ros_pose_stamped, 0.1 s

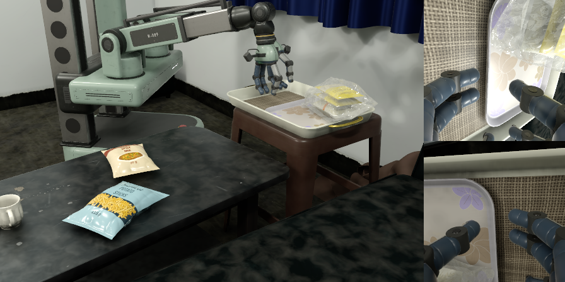R 615 -338 578, 11 -11 -99, -70 70 -15, 29, tips 0 -24 146, 12 22 147, -12 23 146. L 664 -246 582, 46 -45 -77, 54 -54 64, 30, tips 0 24 145, 12 -23 146, -12 -23 146. Camera 739 -1762 1020, -20 89 -40, 98 21 -2
right_pose: {position: {x: 0.6149, y: -0.3377, z: 0.5778}, orientation: {x: -0.383, y: 0.920, z: -0.071, w: 0.030}}
right_gripper: {position: 0.0292}
right_thumb: {thumb_x: 0.0000, thumb_y: -0.0236, thumb_z: 0.1456}
right_index: {index_x: 0.0115, index_y: 0.0225, index_z: 0.1468}
right_middle: {middle_x: -0.0115, middle_y: 0.0228, middle_z: 0.1465}
left_pose: {position: {x: 0.6637, y: -0.2463, z: 0.5816}, orientation: {x: 0.867, y: 0.362, z: 0.133, w: 0.316}}
left_gripper: {position: 0.0301}
left_thumb: {thumb_x: 0.0000, thumb_y: 0.0241, thumb_z: 0.1453}
left_index: {index_x: 0.0115, index_y: -0.0231, index_z: 0.1464}
left_middle: {middle_x: -0.0115, middle_y: -0.0231, middle_z: 0.1464}

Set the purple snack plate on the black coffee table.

right_pose: {position: {x: 0.6257, y: -0.3351, z: 0.5644}, orientation: {x: -0.381, y: 0.921, z: -0.071, w: 0.030}}
right_gripper: {position: 0.0294}
right_thumb: {thumb_x: 0.0000, thumb_y: -0.0239, thumb_z: 0.1457}
right_index: {index_x: 0.0115, index_y: 0.0235, index_z: 0.1470}
right_middle: {middle_x: -0.0115, middle_y: 0.0225, middle_z: 0.1472}
left_pose: {position: {x: 0.6682, y: -0.2553, z: 0.5691}, orientation: {x: 0.859, y: 0.359, z: 0.141, w: 0.338}}
left_gripper: {position: 0.0306}
left_thumb: {thumb_x: 0.0000, thumb_y: 0.0243, thumb_z: 0.1450}
left_index: {index_x: 0.0115, index_y: -0.0234, index_z: 0.1465}
left_middle: {middle_x: -0.0115, middle_y: -0.0234, middle_z: 0.1465}
